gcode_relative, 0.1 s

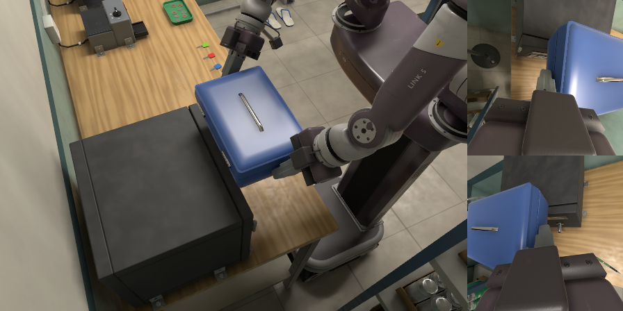R 464 -131 387, 60 41 -68, 23 -91 -35, 0. L 459 141 379, 44 -34 -83, -10 -94 33, 0. Camera 690 428 982, -22 -50 -83, -92 40 0

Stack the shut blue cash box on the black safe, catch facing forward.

T1 G91 G1 X22.6 Y-0.9 Z0.3
T2 G91 G1 X22.8 Y0.1 Z-0.3 A0.0 B0.0 C0.0 S0.2
